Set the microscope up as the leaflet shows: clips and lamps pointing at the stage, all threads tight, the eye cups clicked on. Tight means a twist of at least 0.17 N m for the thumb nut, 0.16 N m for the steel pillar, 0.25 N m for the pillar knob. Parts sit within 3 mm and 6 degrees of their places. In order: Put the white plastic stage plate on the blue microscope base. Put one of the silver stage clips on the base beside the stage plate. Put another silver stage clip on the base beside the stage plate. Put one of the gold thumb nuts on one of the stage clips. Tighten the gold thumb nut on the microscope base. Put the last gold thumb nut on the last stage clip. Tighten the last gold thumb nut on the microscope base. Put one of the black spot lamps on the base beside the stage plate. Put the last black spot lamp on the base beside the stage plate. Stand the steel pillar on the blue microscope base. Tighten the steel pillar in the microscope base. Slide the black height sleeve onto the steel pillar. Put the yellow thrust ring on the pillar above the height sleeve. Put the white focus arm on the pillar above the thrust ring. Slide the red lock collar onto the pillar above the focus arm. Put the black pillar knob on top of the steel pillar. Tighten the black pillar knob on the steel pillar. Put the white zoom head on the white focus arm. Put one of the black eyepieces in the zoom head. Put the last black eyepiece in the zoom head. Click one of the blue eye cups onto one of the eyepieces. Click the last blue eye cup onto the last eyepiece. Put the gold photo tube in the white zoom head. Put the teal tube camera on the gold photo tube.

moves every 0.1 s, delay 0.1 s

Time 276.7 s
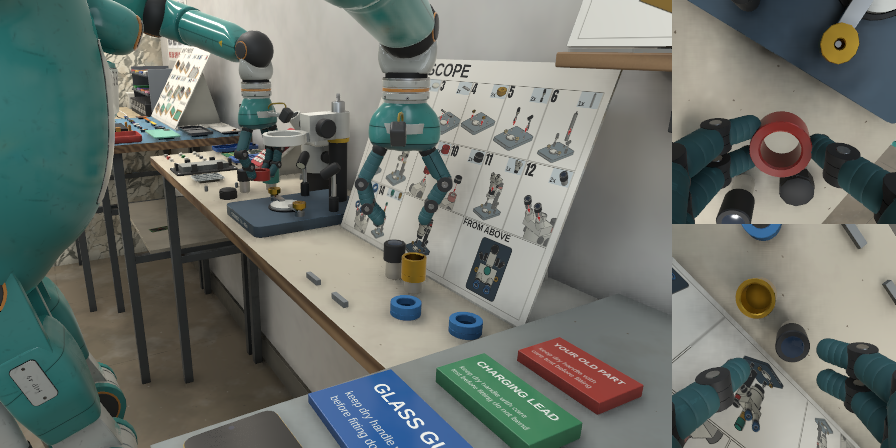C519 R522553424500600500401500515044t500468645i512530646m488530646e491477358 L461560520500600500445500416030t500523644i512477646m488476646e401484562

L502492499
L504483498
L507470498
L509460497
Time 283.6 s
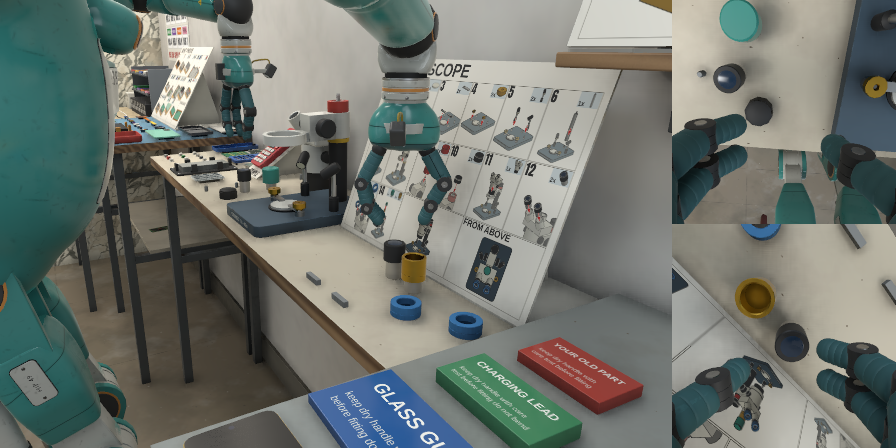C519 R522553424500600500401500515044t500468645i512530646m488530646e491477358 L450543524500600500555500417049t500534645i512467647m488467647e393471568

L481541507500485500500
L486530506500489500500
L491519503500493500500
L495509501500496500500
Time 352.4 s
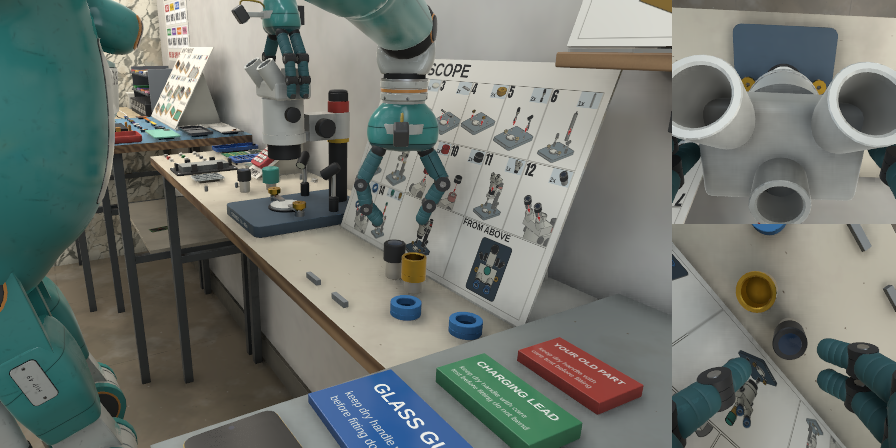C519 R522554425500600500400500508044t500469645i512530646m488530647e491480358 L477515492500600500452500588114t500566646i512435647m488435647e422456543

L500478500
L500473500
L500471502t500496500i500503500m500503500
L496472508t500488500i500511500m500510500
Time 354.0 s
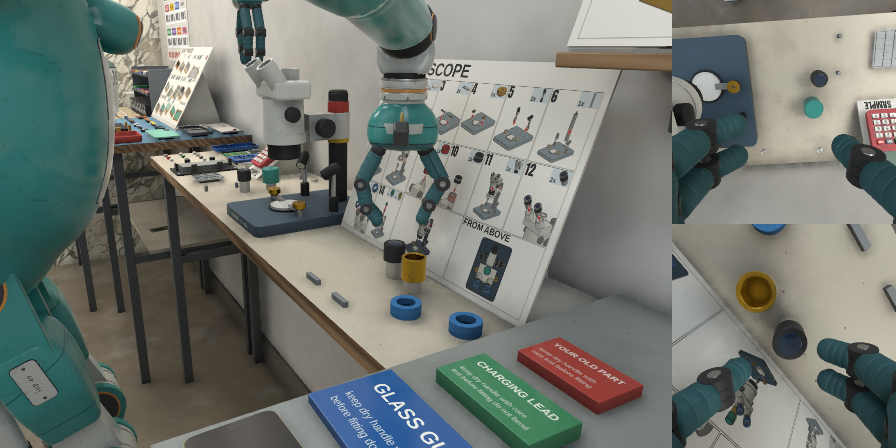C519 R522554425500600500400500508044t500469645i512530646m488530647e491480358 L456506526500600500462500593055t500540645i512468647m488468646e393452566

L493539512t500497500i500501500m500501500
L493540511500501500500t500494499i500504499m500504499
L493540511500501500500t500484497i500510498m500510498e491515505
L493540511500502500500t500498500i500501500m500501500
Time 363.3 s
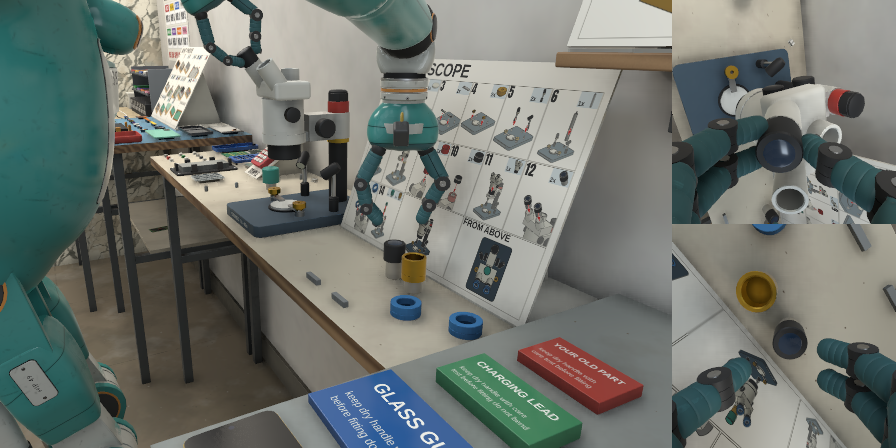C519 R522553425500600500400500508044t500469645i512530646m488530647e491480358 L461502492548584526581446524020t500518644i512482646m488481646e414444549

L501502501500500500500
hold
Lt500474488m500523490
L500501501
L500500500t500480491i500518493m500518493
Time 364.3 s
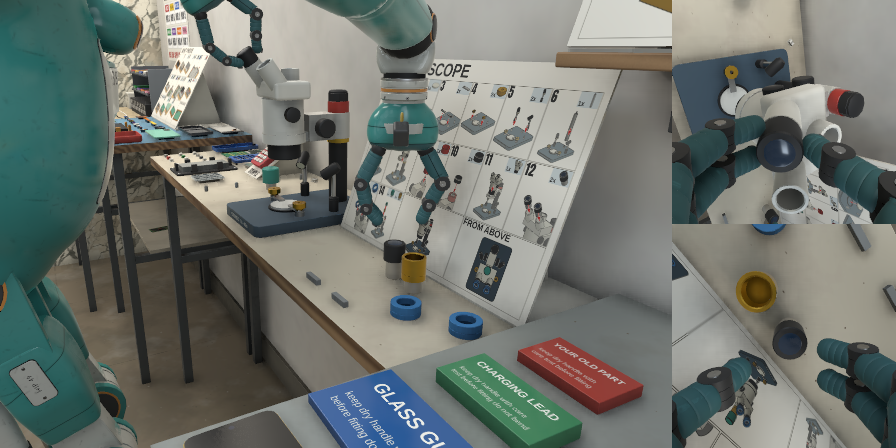C519 R522553425500600500400500508044t500469645i512530646m488530647e491480358 L461502492548584526581446524025t500520644i512479646m488479646e414444549

Lt500510500i500491500m500491500
Lt500508501
Lt500506501m500495500
Lt500503501
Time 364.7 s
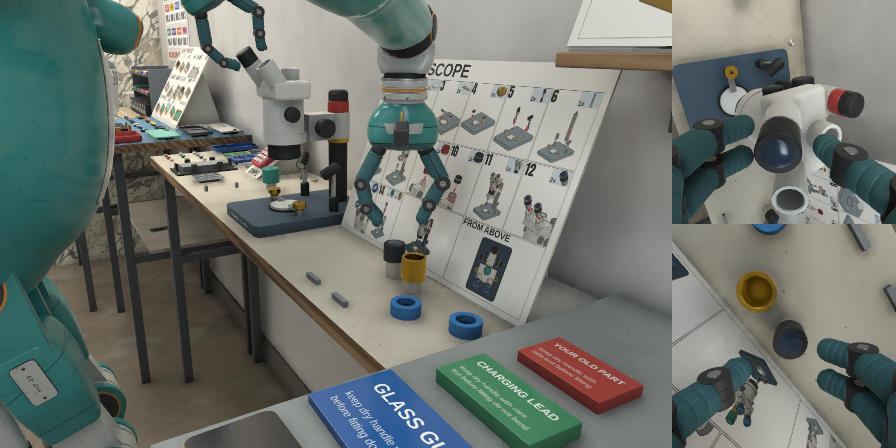C519 R522553425500600500400500508044t500469645i512530646m488530647e491480358 L461502492548584526581446524041t500529645i512471646m488471646e414444549

hold
hold
L496494498
L491487498t500504500i500496500m500496500
L488488507499500502500
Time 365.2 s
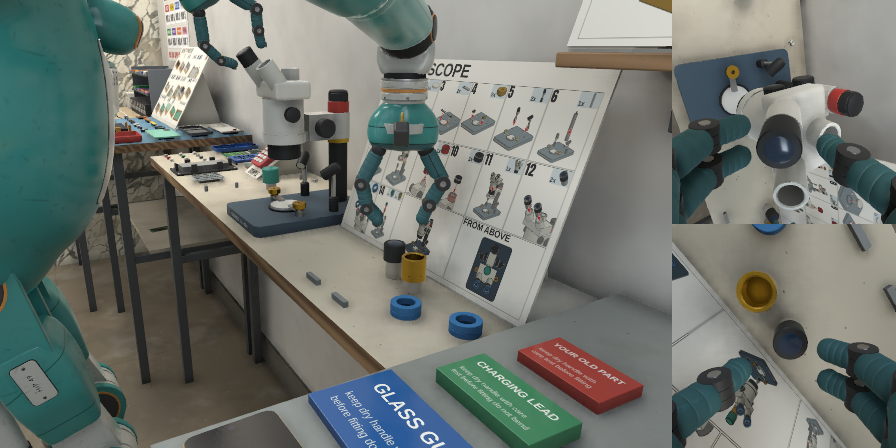C519 R522554425500600500400500508044t500469645i512530646m488530647e491480358 L460500492548584526581446524044t500531646i512470646m488470646e414443549

L486494520497500506500t500504500e476495519
L486505537496500509500e463504531
L487514549495499511500e453513537
L487519554493499512500e449516534
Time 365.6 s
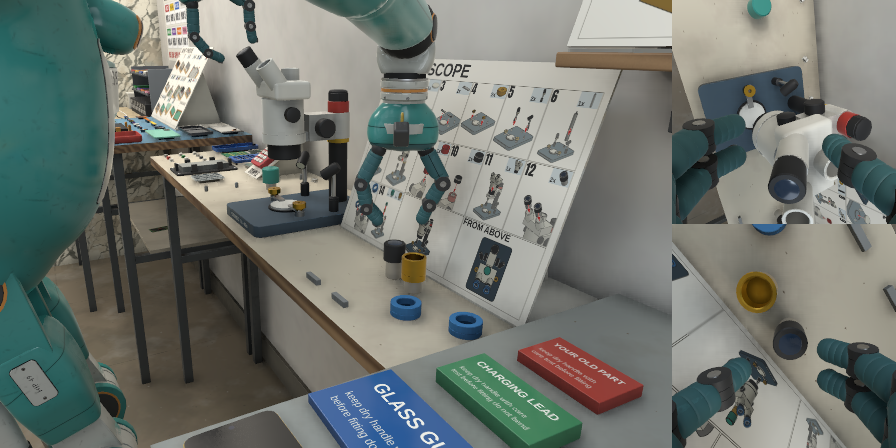C519 R522553425500600500400500508044t500469645i512530646m488530647e491480358 L454500503540589522586456527051t500535646i512466646m488467646e403442557

L487519555493499512500
L487519555494499512500
L487518555494499512500
L487519555494500512500
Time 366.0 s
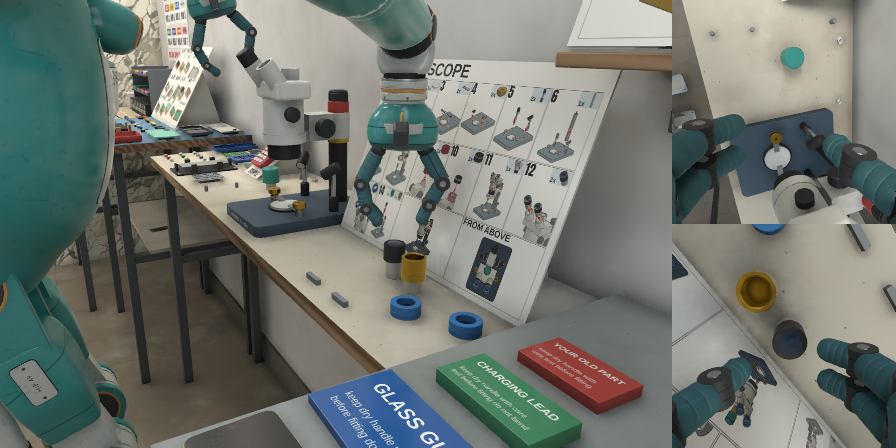C519 R522553425500600500400500508044t500469645i512530646m488530647e491480358 L447508528522597512591475532052t500535646i512466646m488467646e381449570

L488519554495500512500
L489517549495499511500
L490515542495499509500
L492510530497500506500
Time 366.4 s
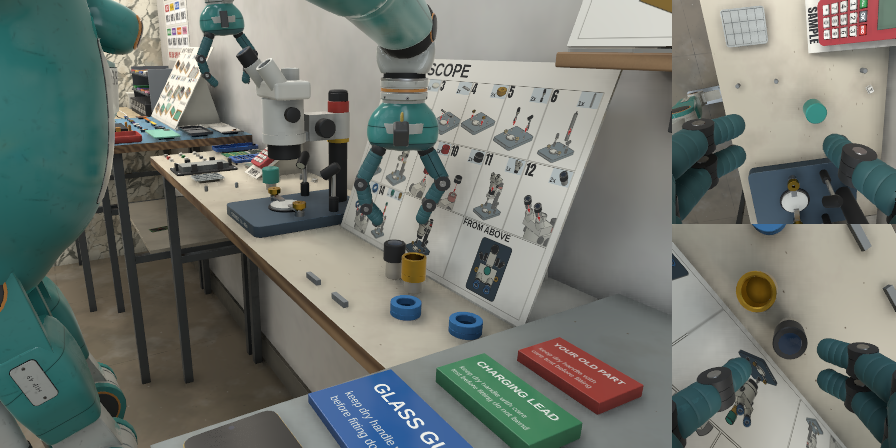C519 R522553425500600500400500508044t500469645i512530646m488530647e491480358 L441516550505600502594494534052t500535646i512466646m488467646e369453573

L495506519499500504500e498499500
L498503509
L500501503500500501500
hold
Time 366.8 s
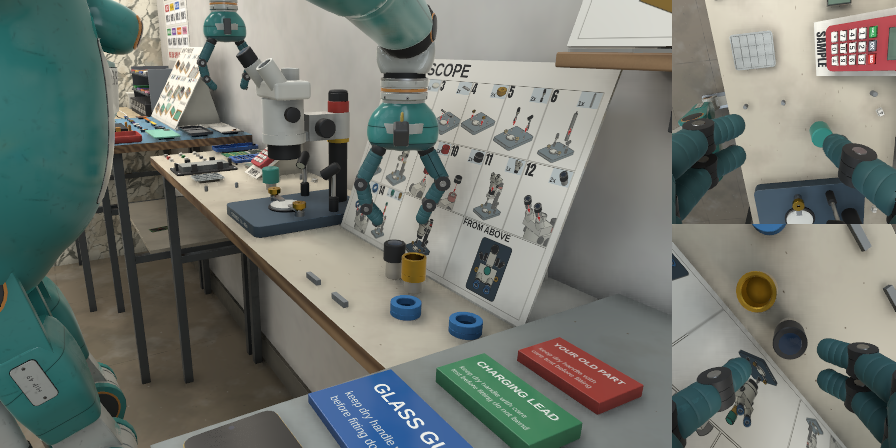C519 R522553425500600500400500508044t500469645i512530646m488530647e491480358 L439518557500600500594500534052t500535646i512466646m488467646e367454574

hold
R499508499
R498516498501500501500
R498520498
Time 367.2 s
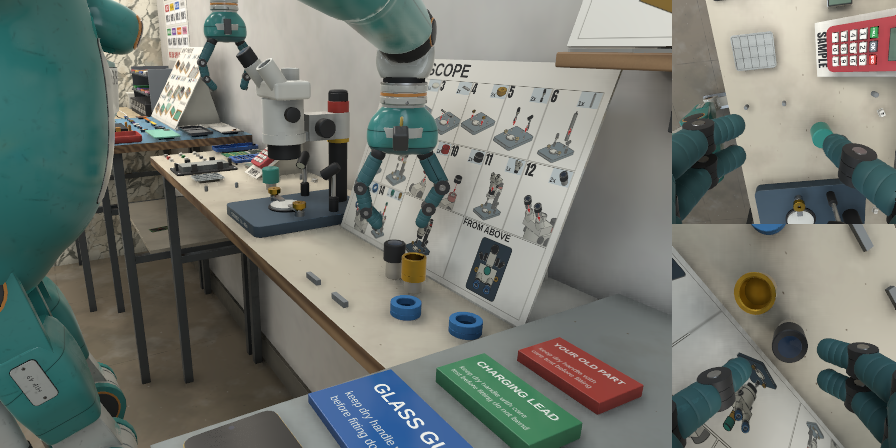C519 R521556424500600500400500508044t500469645i512530646m488530647e491480358 L439519557499600500594501534052t500535646i512466646m488467646e367454574

R499520499
R499517500
R500511500
hold
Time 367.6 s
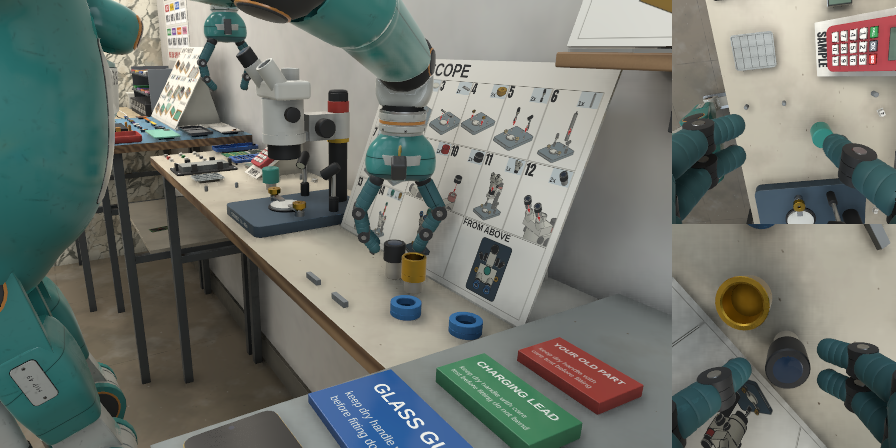C519 R521564424499600500400499508044t500469645i512530646m488530647e490484359 L439519557499600500594501534052t500535646i512466646m488467646e367454574

hold
Rt500504500i500496500m500496500
Rt500505500i500495500m500495500
Rt500505500m500495500
Rt500505500i500495500m500495500
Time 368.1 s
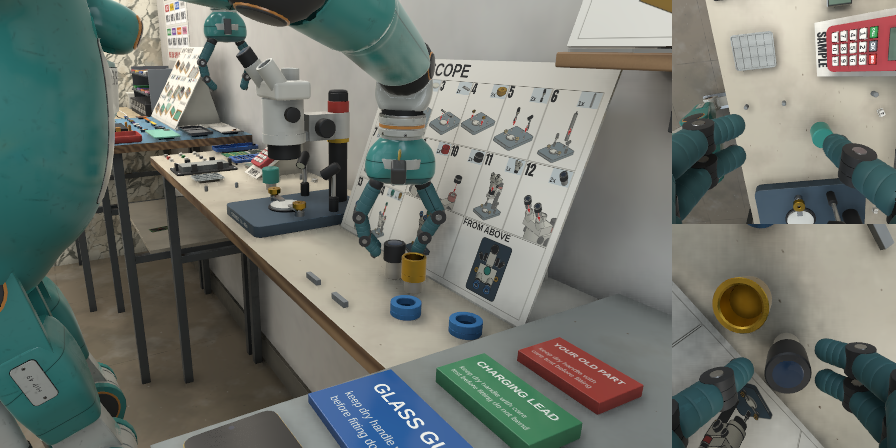C519 R521564424499600500400499508039t500472645i512527646m488528647e490485359 L439518557499600500594501534052t500535646i512466646m488467646e367454574

Rt500505500i500495500m500495500
Rt500505500m500495500
Rt500505500i500495500m500495500
Rt500505500i500495500m500495500
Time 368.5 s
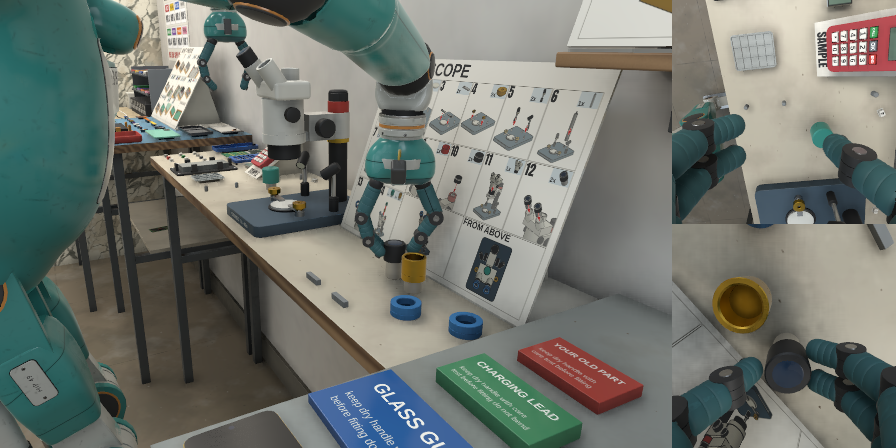C519 R521564424499600500400499508027t500478645i512522646m488522647e490485359 L439519557499600500594501534052t500535646i512466646m488467646e367454574

Rt500499500m500499500
Rt500506498i500496499m500495499
Rt500518492i500488495m500487495
Rt500523490i500485494m500484494
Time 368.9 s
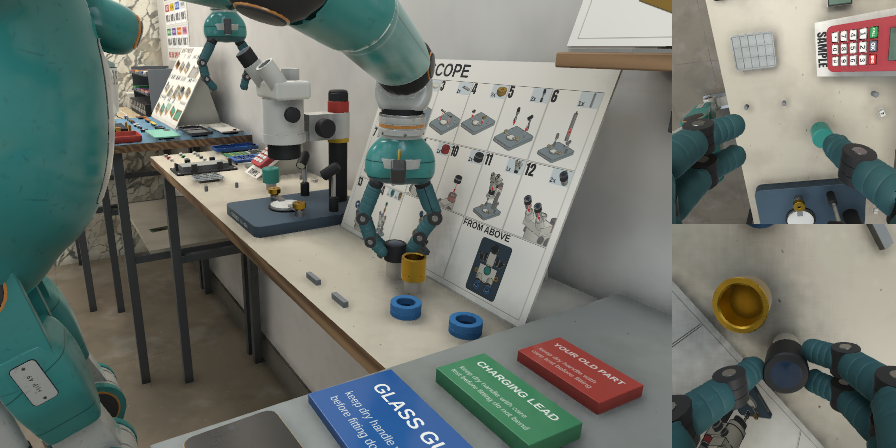C519 R521564424499600500400499508024t500479646i512519647m488520647e490485359 L439519557499600500594501534052t500535646i512466646m488467646e367454574

Rm500484494
Ri500485494m500483493
hold
R500494500
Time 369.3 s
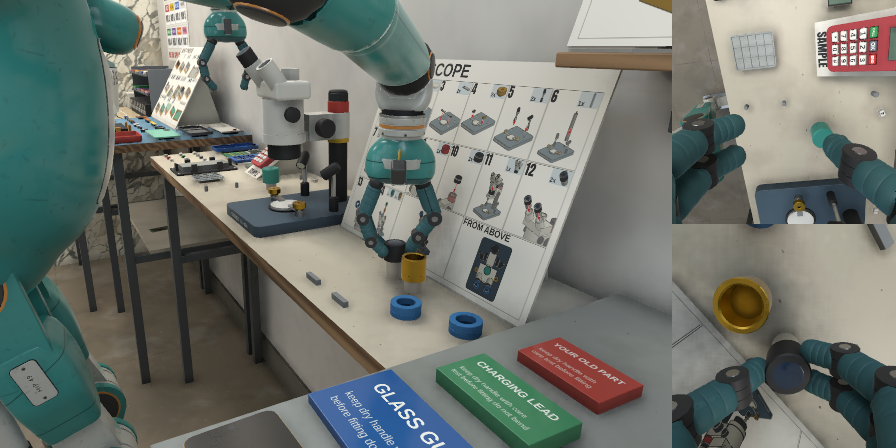C519 R521564424499600500400499508020t500482645i512519646m488519646e490485359 L439519557499600500594501534052t500535646i512466646m488467646e367454574

R500488500
R500481501
R500478500t500522490i500484494m500482493
R500480500
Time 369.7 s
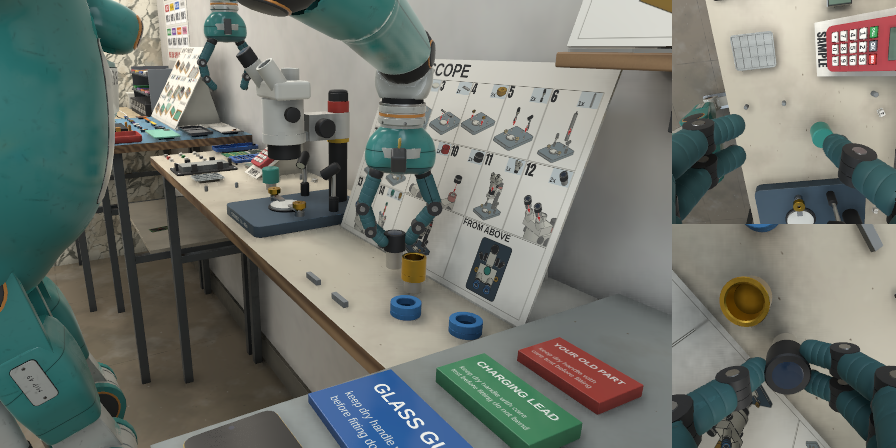C519 R521560424499600500400499508020t500482645i512518646m488519646e490483358 L439519557499600500594501534052t500535646i512466646m488467646e367454574

R500486500i500483494
R501493500t500523490m500481493
Rt500524489i500482493
R500500500m500480492
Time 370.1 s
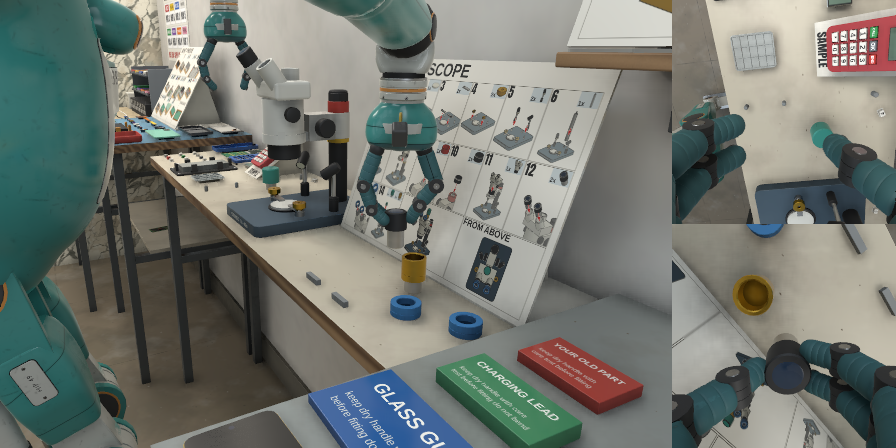C519 R521553424500600501400499508020t500482645i512518646m488519646e490479357 L439519557499600500594501534052t500535646i512466646m488467646e367454574

Ri500481493
R499499501
R495493504499498499500
R491485508499495497500
R485474515500492495500
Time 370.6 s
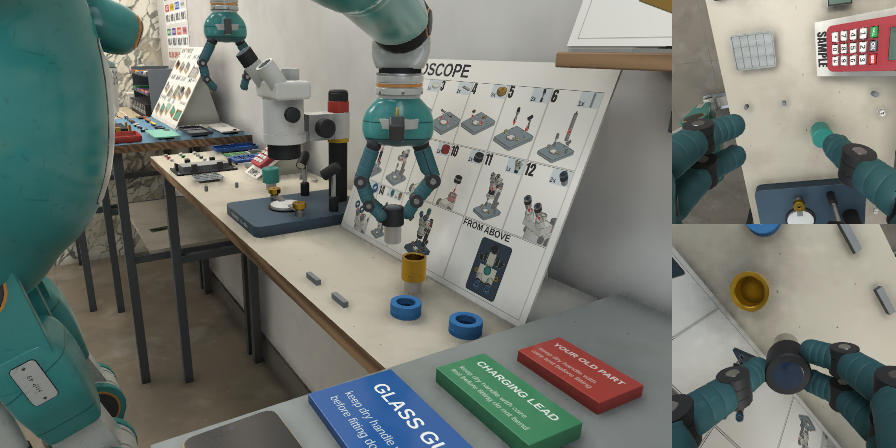C519 R519551425501600500400501505020t500482645i512518646m488519646e490479357 L440519557499600500594501534052t500535646i512466646m488467646e367454574

R478465520499489494500
R474459524499487493500
R472456526499486492500 L500500500
R471455526498485492500t500527486i500479491m500477490
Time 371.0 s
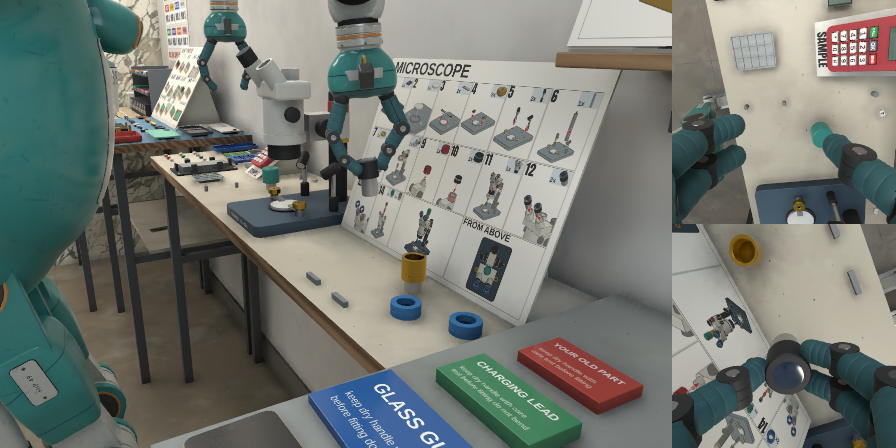C519 R510535434511599500401511488020t500482645i512518646m488519646e492473359 L439518557499600500594501534052t500535646i512466646m488467646e367454574

R471455525498486493500t500528486i500478491m500476490
R472455526499486493500
R472455526499485492500e508477530
R471455526498485492500e506470533
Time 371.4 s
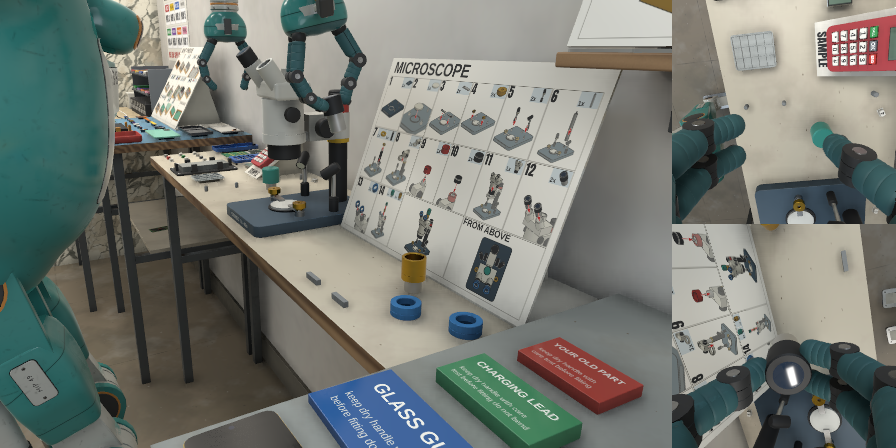C519 R497515446524597502409523466020t500482645i512518646m488519646e495466369 L440518557499600500594501534052t500535646i512466646m488467646e367454574

R471455526498486492500e502461534
R471456527499486492500e497454533
R468460528499484492500e493454534
R463472532500482491500e492463539
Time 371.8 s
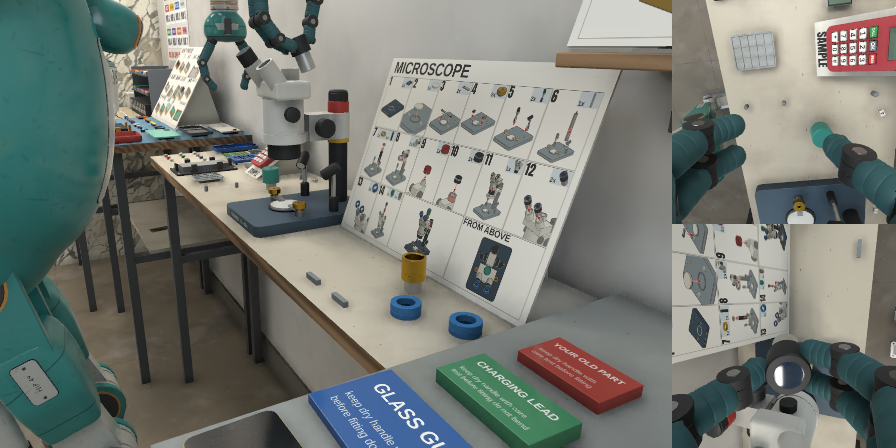C519 R484495457536593507423534446020t500482645i512518646m488519646e496450384 L439518557499600500594501534052t500535646i512466646m488467646e367454574

R460487535502481490500e492477545
R462502534503482491500e494492546
R466510530503484492500e494499542
R475510522503488494500
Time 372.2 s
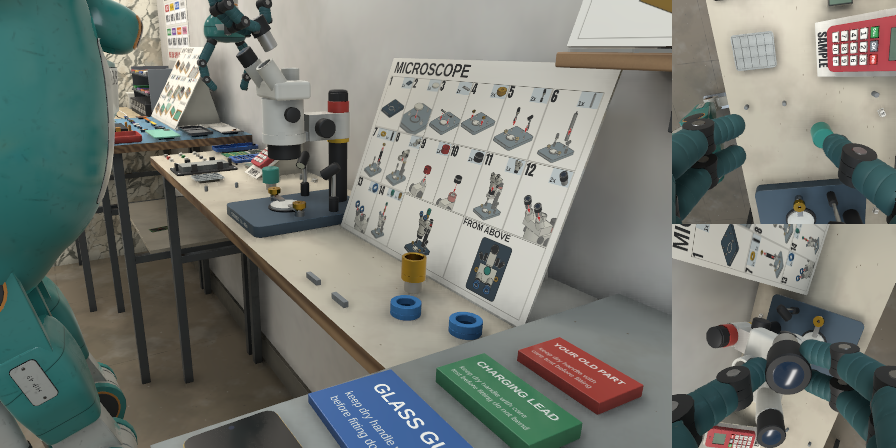C519 R467491472545587520446545429020t500482645i512518646m488519646e492438403 L439519557499600500594501534052t500535646i512466646m488467646e367454574

R484506514502492496500
R492504506
R498501502501499500500
hold
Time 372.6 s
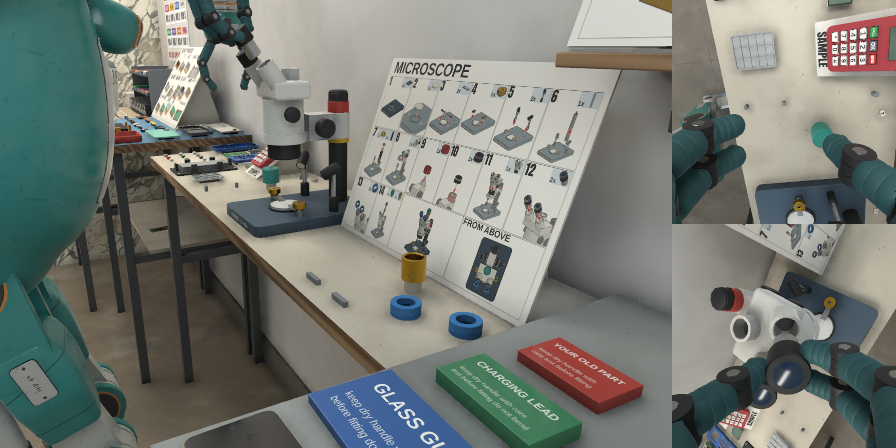C519 R461494477548584527456549425020t500482645i512518646m488519646e490439414 L439518557499600500594501534052t500535646i512466646m488467646e367454574

hold
R504503497
R508505495
R508506497
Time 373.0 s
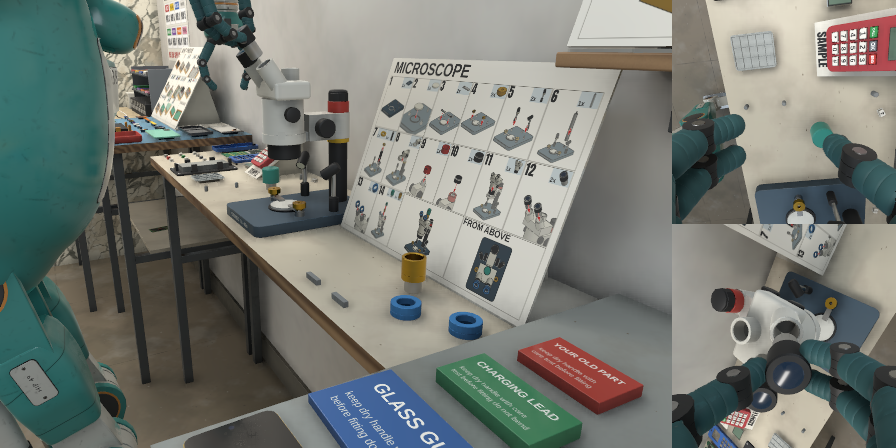C519 R462494477548584527456549425020t500482645i512518646m488519646e491439412 L439518557499600500594501534052t500535646i512466646m488467646e367454574

R505505500
R503504502
R502504502
R502504501
